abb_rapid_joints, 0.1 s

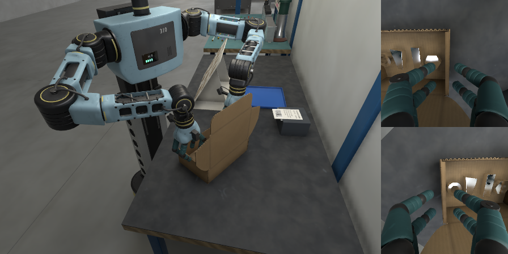R joints 77 46 -90 110 80 -80 -25, 431 -131 907, 0 9 -100, 1 100 9, 33, tips 19 -25 130, 19 23 131, -19 24 130, -19 -24 130. L joints 81 39 -95 107 82 -78 -22, 434 99 907, 0 -8 -100, 1 100 -8, 30, tips 19 24 130, 19 -23 130, -19 -23 130, -19 23 130. Torso joints 722. Base. Camera 844 -473 1435, -60 51 -62, 68 73 -6
T_ROB_R: MoveAbsJ [77.1,46.1,-90.0,110.5,80.4,-79.5,-24.7], vmax, fine, tool0;
T_ROB_R: g_MoveTo 32.8;
T_ROB_R: Set_thumb [18.7,-25.5,130.4];
T_ROB_R: Set_index [18.6,23.5,130.5];
T_ROB_R: Set_middle [-18.6,23.8,130.1];
T_ROB_R: Set_ring [-18.6,-23.6,130.5];
T_ROB_L: MoveAbsJ [81.2,39.3,-94.5,107.1,82.2,-77.9,-22.2], vmax, fine, tool0;
T_ROB_L: g_MoveTo 30.2;
T_ROB_L: Set_thumb [18.6,23.5,130.2];
T_ROB_L: Set_index [18.6,-22.9,130.4];
T_ROB_L: Set_middle [-18.6,-23.1,130.3];
T_ROB_L: Set_ring [-18.6,22.7,130.4];
Set_torso [721.6];
Set_base [0.0,0.0,0.0];

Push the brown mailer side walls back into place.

T_ROB_R: MoveAbsJ [73.9,44.7,-93.3,108.1,76.5,-74.8,-25.1], vmax, fine, tool0;
T_ROB_R: g_MoveTo 26.1;
T_ROB_R: Set_thumb [18.7,-23.4,131.0];
T_ROB_R: Set_index [18.6,20.4,130.6];
T_ROB_R: Set_middle [-18.6,21.3,130.3];
T_ROB_R: Set_ring [-18.6,-20.5,130.6];
T_ROB_L: MoveAbsJ [78.2,38.8,-98.2,105.7,78.4,-73.2,-21.6], vmax, fine, tool0;
T_ROB_L: g_MoveTo 24.0;
T_ROB_L: Set_thumb [18.6,22.7,129.9];
T_ROB_L: Set_index [18.6,-19.9,130.0];
T_ROB_L: Set_middle [-18.6,-20.1,129.8];
T_ROB_L: Set_ring [-18.6,19.6,130.0];
